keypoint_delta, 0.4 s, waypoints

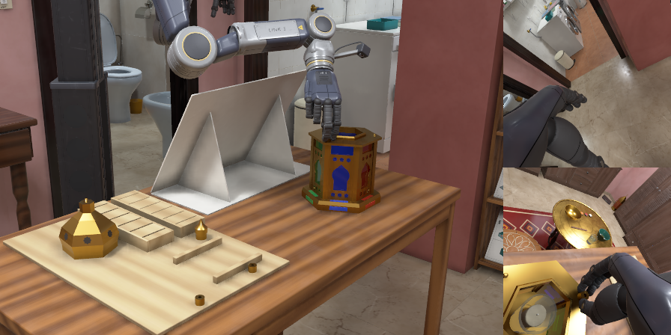R 171 378 1318, 0 100 -1, 5 -1 -100, 7, tips 11 36 123, 24 57 125, 6 60 125, -10 43 56, -22 42 51. L -96 199 2168, 0 100 0, -48 0 -88, 96, tips 15 12 123, 21 -106 124, 4 -106 125, -13 -107 122, -28 -104 102. Base. Camera 553, 0 33 94, 100 -1 0

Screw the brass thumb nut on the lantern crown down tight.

R501492500488501502512501498t501497500i500503500m500502500r500500500l500500500 L500500499498500502500499501 B500500500
